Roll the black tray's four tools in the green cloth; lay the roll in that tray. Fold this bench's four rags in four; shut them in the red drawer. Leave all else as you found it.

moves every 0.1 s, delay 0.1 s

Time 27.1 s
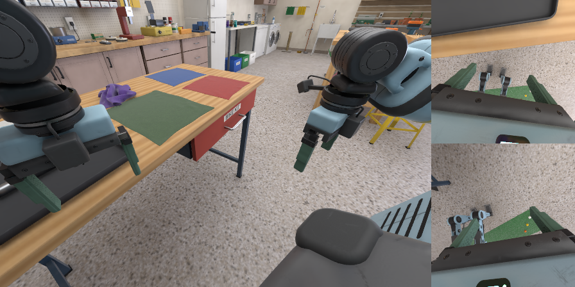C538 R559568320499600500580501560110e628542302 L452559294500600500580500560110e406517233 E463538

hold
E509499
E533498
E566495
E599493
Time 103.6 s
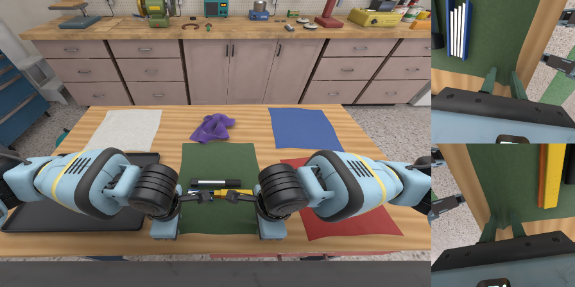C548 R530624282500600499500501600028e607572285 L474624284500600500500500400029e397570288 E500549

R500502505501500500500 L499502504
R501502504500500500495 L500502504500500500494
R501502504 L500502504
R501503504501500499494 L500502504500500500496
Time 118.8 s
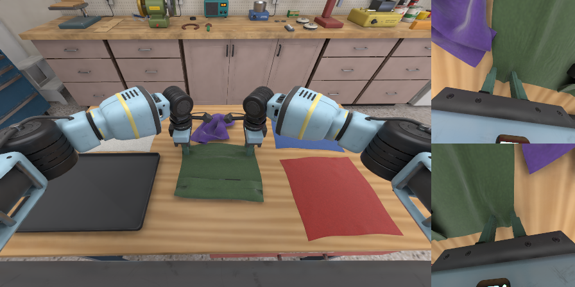C548 R530624349499600501500499600030e589561298 L474624351500600500500500400028e417561299 E500549

hold
R501504497499500500496 L499504498500500500494
hold
R501504498499500500494 L499504498499500501495
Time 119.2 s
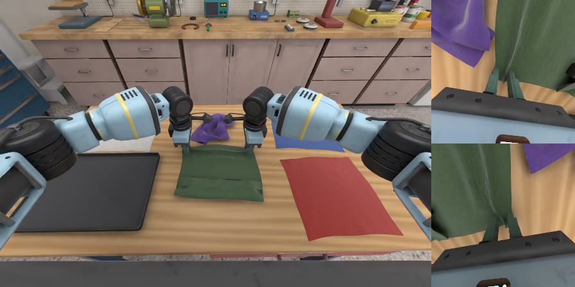C548 R530624348499600500500500600019e589561298 L474624350500600500500500400018e416561299 E500549

R501504498 L499504498
R501505497499500500495 L499504498500500500495
L499504498500500500500
R500504497499500499496 L499504498499500500497
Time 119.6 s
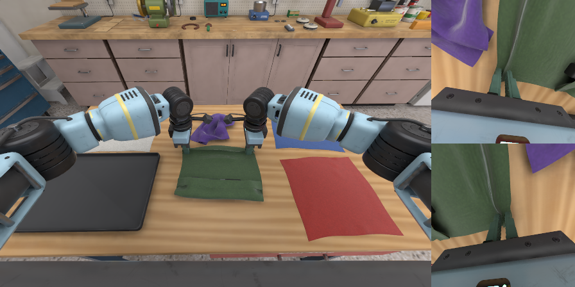C548 R530624347499600500500500600010e590561298 L474624349500600500500500400009e416561299 E500549

L499504498
R501505498 L499504499
R501505498 L499504499
L499504498
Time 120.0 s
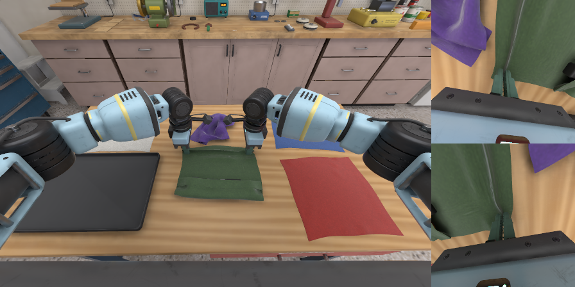C548 R530624347500600500500500600004e590561297 L474624349500600500500500400004e416561299 E500549

R501504498
hold
R501505498
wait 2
R500501498500500500500 L499501499500500501500
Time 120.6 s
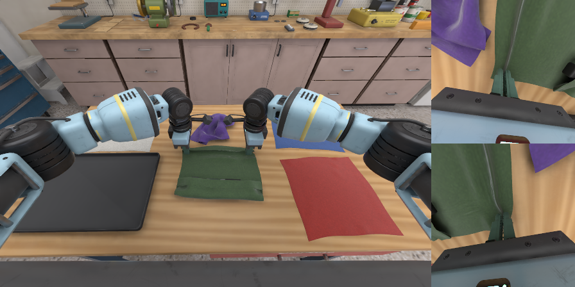C548 R530624346500600500500500600004e590561297 L474624348500600500500500400004e415561299 E500549

R500497497 L499497498
R500491497501500500500 L499491497501500500495
R500486496502500500500 L499486496502500500500
R500484494502500500495 L499484494503500500500
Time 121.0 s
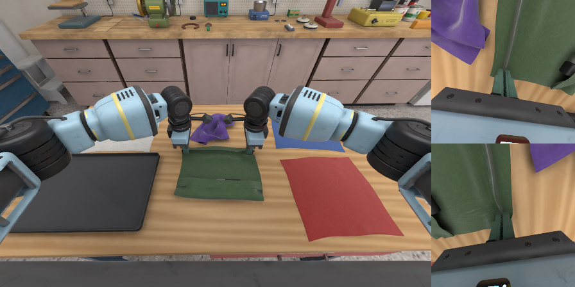C548 R530620344499600502500498600002e592559297 L473619347500600502500502400002e413560298 E500549

R500483494502500499500 L500484494503500500500
R500481493503500499500 L500482493503500500500
R500482491503500500500 L500482491503500500500
R501480488504500500500 L500480488503500500500
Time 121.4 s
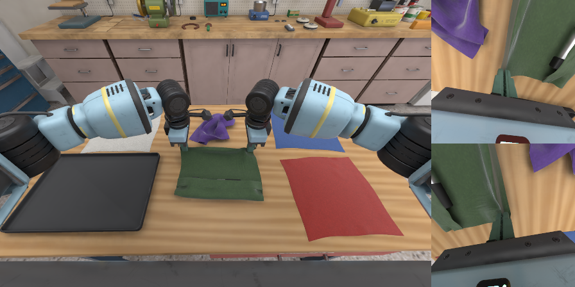C548 R530612341500600507500493600002e595556296 L473611343500600507500507400002e409557297 E500549

R500478486504500500500 L500479485504500500500
R500478484505500500500 L500478483504500500500
R499481482505500500500 L499481482504500500500
R500484481505500500500e511489496 L500484481504500500500e489490497
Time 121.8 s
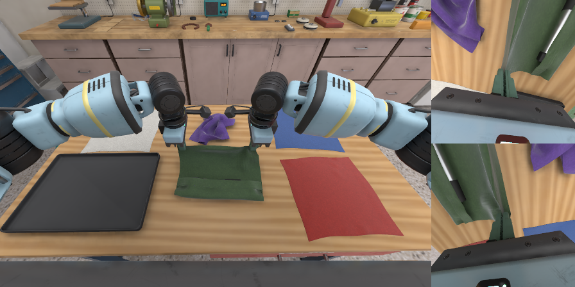C548 R530602333500599515500485599002e601552294 L473602336500599514500514401002e404553296 E500549

R500486480504500500500 L500486480505500500500
R500488479504500500500 L500488478505500500500
R499489477505500500500 L500489477505500500500
R500491476505500500500 L500491476504500500500
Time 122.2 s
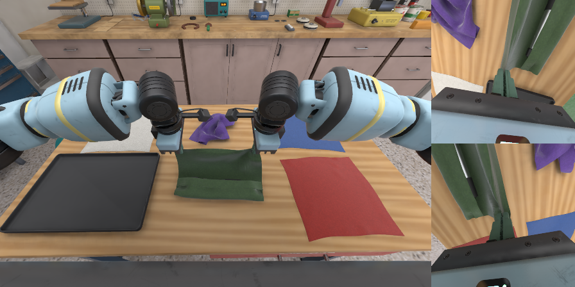C548 R530597324500598522500478598002e605549292 L473597326500598522500522402002e400550294 E500549

R500492475504500500500 L500493475503500500500
R500496475 L500496474502500500500
R499500475 L500500474
R499504474500500500500 L500504473
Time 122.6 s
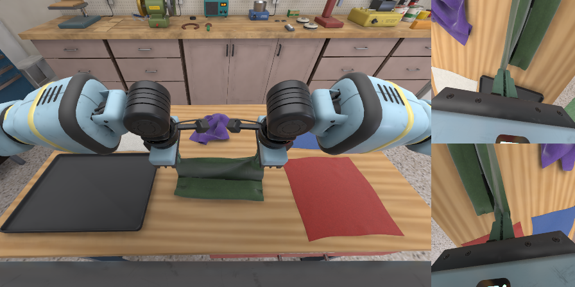C548 R530596314500597524500476597002e607549291 L473595316500597525500525403002e397550293 E500549

R500507474 L499507473
R500510475 L500510474e499503499
R499512476 L500512477
R499514480 L500513480499500500500
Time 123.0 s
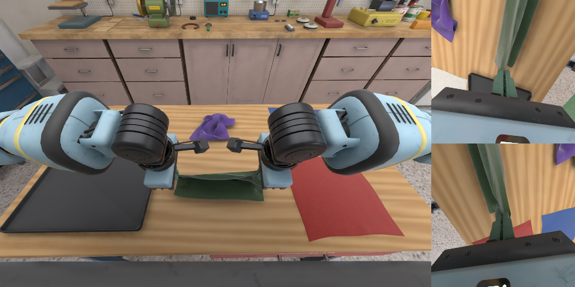C548 R530599303500597524500476597002e608551290 L473599305500597525500525403002e396551292 E500549

R500516483498500500500e499506499 L500515483498500500500
R500518484495500500500 L500518484496500500500
R500520486494500500500 L500520485494500500500
R500521488493500500500 L500520487492500500500
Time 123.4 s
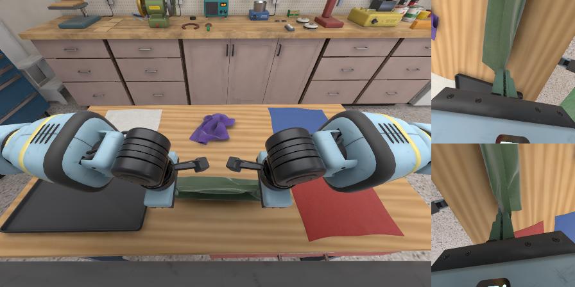C548 R530607296500598519500481598002e608555290 L473607298500598519500519402002e396556291 E500549

R500521490493500500500 L500520490492500500500
R500519492493500500500 L500518492493500500500
R500517494494500500500 L500517494495500500500
R501516496495500500500 L500516496495500500500
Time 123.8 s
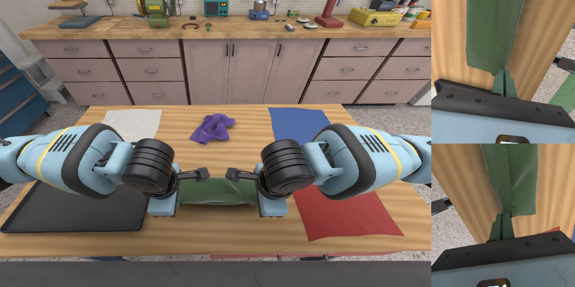C548 R530615292500600509500491600002e608560289 L473615295500600509500509400002e396561290 E500549

R501515497495500500500 L500515497495500500500
R500514497495500500500 L500514497495500500500
R500513497496500500500 L500512497495500500500
R500510498497500500500 L500510498
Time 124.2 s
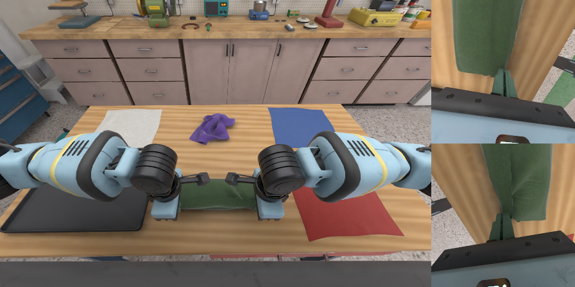C548 R530622291500600501500499600002e608564288 L473621293500600501500501400002e396565289 E500549

R500507499497500500500 L500507499498500500500
hold
hold
hold
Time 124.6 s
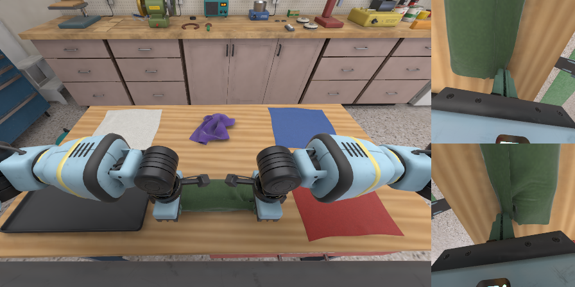C548 R530623291500600499500501600002e608565288 L473623293500600500500500400002e397566289 E500549

R500500499500500500510 L500500499500500500510
R500500498500500500513 L500500498500500500513
R500500497 L500500497
R500499496500500500505 L500499496499500500505
R500499495 L500499494
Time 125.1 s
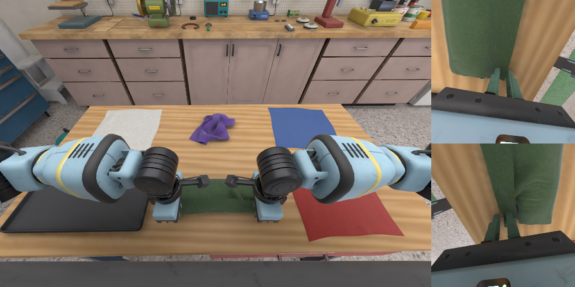C548 R530623290500600499500501600020e608565288 L473623292500600500500500400020e397566289 E500549

R500500494500500500503 L500499493500500500503
R500500491 L500500491
R500500489 L500500489
R500500487 L500500487
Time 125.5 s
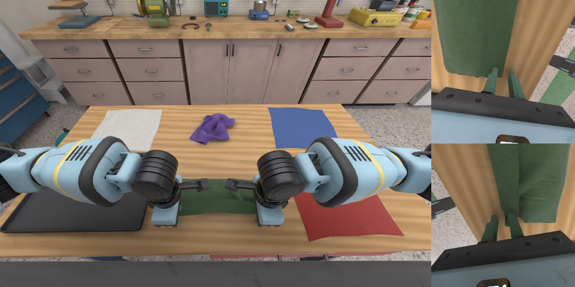C548 R530622287500600499500501600023e608565287 L473622289500600500500500400023e396566289 E500549

R499501485 L500501486
R499501485 L500501485e501500501
R500500485e498500501 L500500484
R500500484e498499501 L500499484
